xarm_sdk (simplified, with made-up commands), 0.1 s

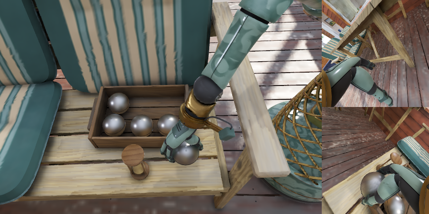R 466 -233 439, -15 25 -96, 85 -47 -25, 64, tips 12 3 105, 18 78 106, 3 80 106. L 498 295 569, 0 0 -100, -100 0 0, 81, tips 13 10 103, 18 -89 104, 3 -89 105. Camera 633 -100 948, -35 -45 -82, -73 68 -7
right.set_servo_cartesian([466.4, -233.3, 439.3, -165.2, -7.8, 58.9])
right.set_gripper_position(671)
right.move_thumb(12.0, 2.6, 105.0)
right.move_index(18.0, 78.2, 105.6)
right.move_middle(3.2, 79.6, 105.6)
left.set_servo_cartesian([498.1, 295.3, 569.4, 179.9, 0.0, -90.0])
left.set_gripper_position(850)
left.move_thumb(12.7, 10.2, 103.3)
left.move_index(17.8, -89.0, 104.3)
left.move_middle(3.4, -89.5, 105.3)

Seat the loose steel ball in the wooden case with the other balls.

right.set_servo_cartesian([454.9, -261.8, 468.3, -166.3, -5.9, 60.5])
right.set_gripper_position(512)
right.move_thumb(15.2, 40.5, 98.8)
right.move_index(16.8, 51.4, 103.6)
right.move_middle(4.0, 64.4, 104.2)
left.set_servo_cartesian([498.0, 295.4, 569.1, 179.9, 0.0, -90.0])
